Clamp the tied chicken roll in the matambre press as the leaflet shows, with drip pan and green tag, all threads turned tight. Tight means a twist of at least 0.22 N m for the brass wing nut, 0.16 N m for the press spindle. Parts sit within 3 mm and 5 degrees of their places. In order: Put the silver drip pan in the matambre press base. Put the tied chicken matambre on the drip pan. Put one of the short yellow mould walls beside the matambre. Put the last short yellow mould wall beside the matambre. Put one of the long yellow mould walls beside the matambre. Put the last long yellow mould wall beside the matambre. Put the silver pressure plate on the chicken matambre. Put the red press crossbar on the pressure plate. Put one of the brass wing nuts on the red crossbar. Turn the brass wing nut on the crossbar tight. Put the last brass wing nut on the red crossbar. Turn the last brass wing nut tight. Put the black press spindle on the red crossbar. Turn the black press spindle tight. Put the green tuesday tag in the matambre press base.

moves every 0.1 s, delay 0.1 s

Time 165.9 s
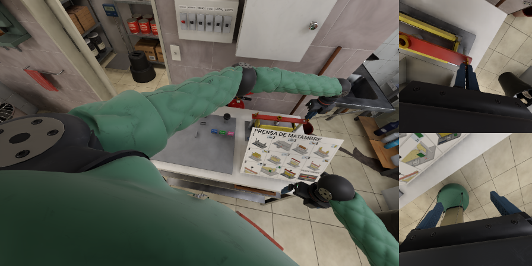C558 R608678273500600500588500452110e648632154 L659668380500600500600500499004e535586360 E529557

hold
hold
hold
L500501498499500501500
L500504498499500502500
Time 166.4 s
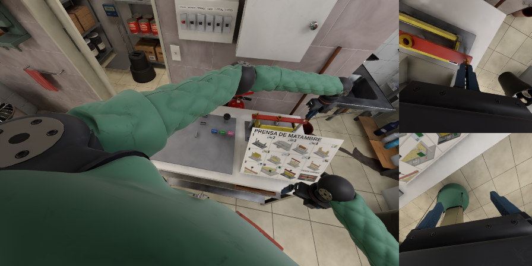C558 R608678272500600500588500452110e649631154 L659667380500600500600500499004e535585361 E529557

L499506499
L498505500
L498505500
L498506499e515502485
Le514502486
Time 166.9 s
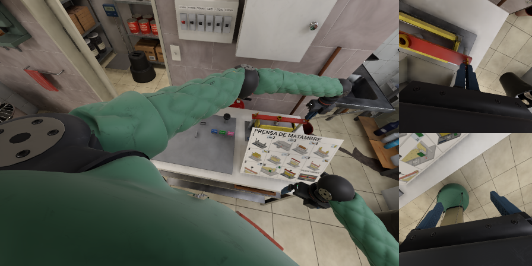C558 R608678273500600500588500452110e649632154 L660669380498600499600502499004e538587358 E529557

hold
hold
L497502499
L497498499
L497494499
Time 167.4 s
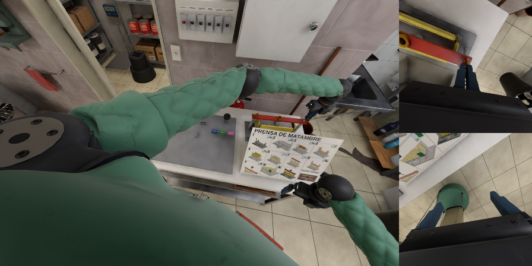C558 R609678273500600500588500452110e649632155 L660669380498600499600502499004e538585358 E529557

L498490499
L498490499
L497494499
hold
hold
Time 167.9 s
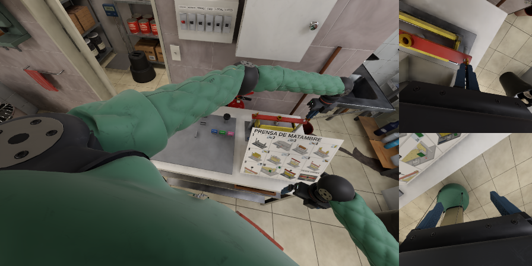C558 R608678272500600500588500452110e649631154 L659667380498600499600502499004e537584359 E529557

L497501500
L495504500499501501500
L495505500
L497505500500500500500
L498505499
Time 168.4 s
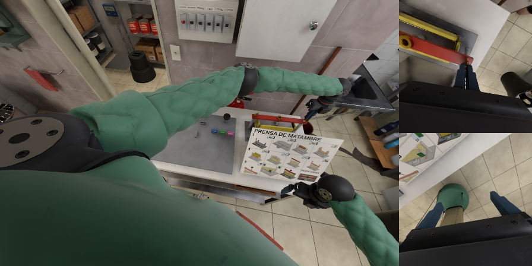C558 R608678272500600500588500452110e649632154 L658669380497600498600503498004e537585359 E529557

L498505499
hold
hold
hold
L498499499500504500500
L498499499500522500500
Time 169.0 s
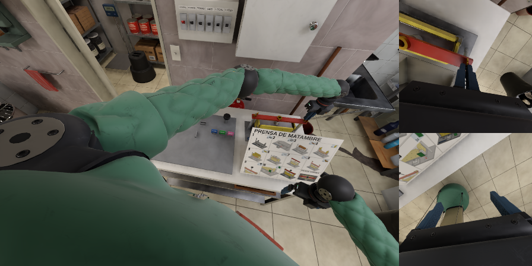C558 R608678273500600500588500452110e649632154 L659671380498600499600502498004e537587358 E529557

L498499499500542500500
L498500500500552500500e514499487
L498500500500556500500
L498500500500557500500
L498500500500555501500e512499488
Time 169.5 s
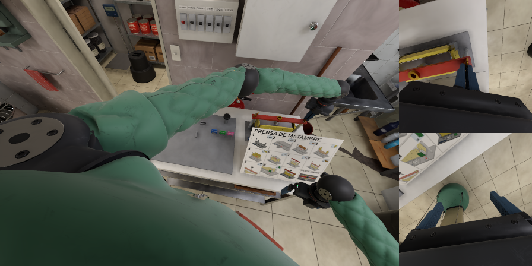C558 R608678273500600500588500452110e649632154 L659671380498600500575502434004e538586359 E529557

L498500500500555500500
L498500500500555500500
L498500500501555500500
L498500500501555500500e509501490
L499500500500555500500
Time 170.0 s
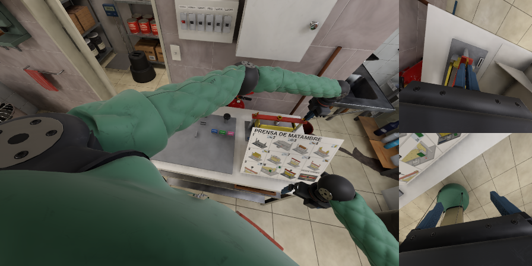C558 R608677273500600500588500452110e649632154 L659671380499600502486502401004e537585360 E529557

L499500500500556500500
L499499500500556499500e508502492
L499499500500555499500
L499500500500555499500
L499500500500556499500e508502491
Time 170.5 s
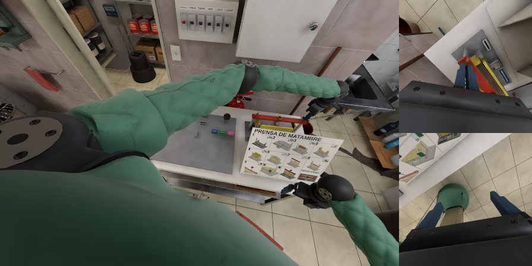C558 R608678273500600500588500452110e649632154 L659671380500600501409501458004e537584360 E529557

L499500500500556499500
L499500499500556499500
L499500499500555499500e509504490
L499500499499556499500
L499500499499555499500
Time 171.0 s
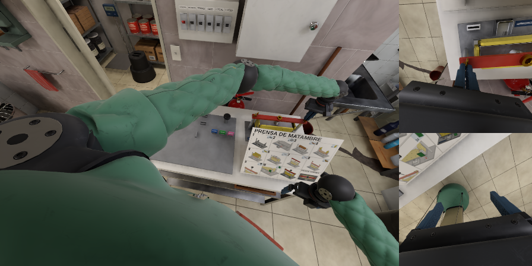C558 R608678273500600500588500452110e649632154 L659671380501600500416501554004e536583361 E529557

L499499499499553499500e512504487
L499499499500535499500
hold
hold
hold
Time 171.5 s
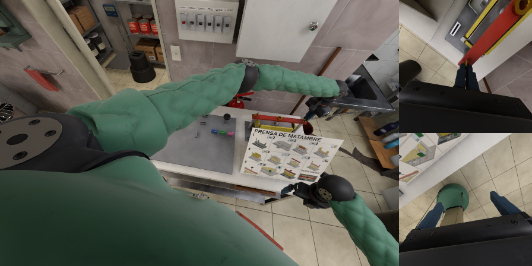C558 R608678273500600500588500452110e649632154 L659672380501600498470502595004e537583360 E529557

L499499499500500500540
L499499499500500500540
L499499499499500499540
L498499499499500499531
hold
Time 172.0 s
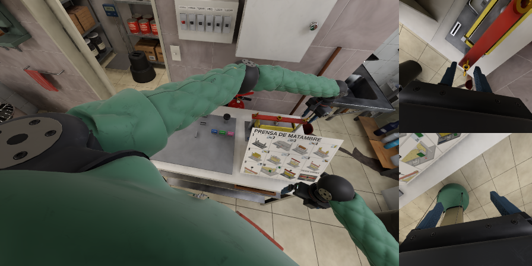C558 R608678273500600500588500452110e648632154 L659672380501600498470503595044e537583360 E529557

hold
L497496500
L497495499
L498495499500488500500
L498497499501467500500
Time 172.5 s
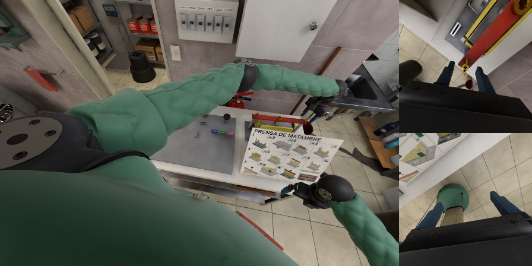C558 R608678272500600500588500452110e649632154 L659671380501600498469503595050e536583361 E529557

L498498499501451500500e510502491
L498498499500446500500
L499497500500445500500
L498498500500445500500e511506488
L498498500500446500500
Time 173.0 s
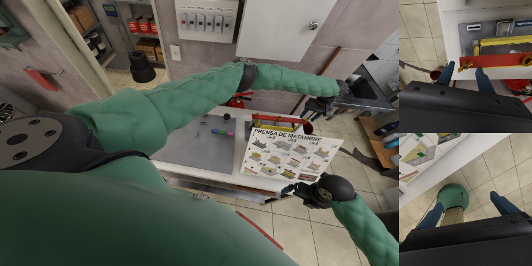C558 R608678272500600500588500452110e649632154 L659671380502600500407502536050e535583361 E529557

L498498500500445500500e512505487
L498499499500442500500
L498498499500442500500e513504487
L498498499500442500500
L498497500501443500500
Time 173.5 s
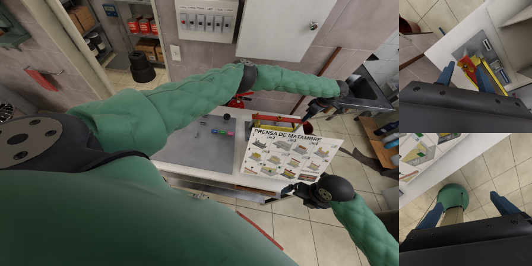C558 R608678272500600500588500452110e649631154 L659671380501600502420502440050e535584361 E529557

L497498499500442500500e514506486
L497499499500443500500
L498498500500443500500e515503485
L498498499500443500500
L498497499500443500500
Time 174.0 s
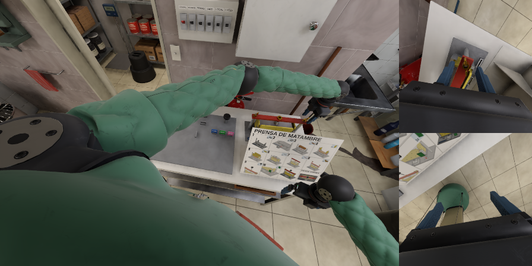C558 R608678272500600500588500452110e649631154 L659671380499600502511502401050e537584360 E529557

L497498498500442500500e513505486
L497498499500443500500
L498497500500444500500
L498499499500443500500
L498498498500443500500e512505487
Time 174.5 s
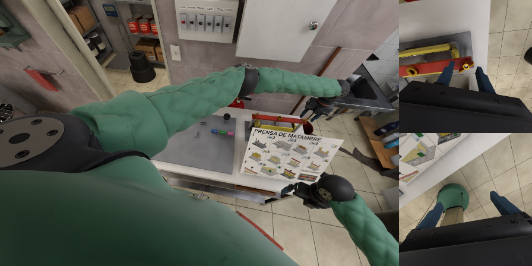C558 R608678272500600500588500452110e649632154 L658671380497600499591502458050e537586359 E529557

L498498498500442500500
L498498499501442500500
L498499499500443500500e510505488
L498498499500442500500
L498497500500442500500
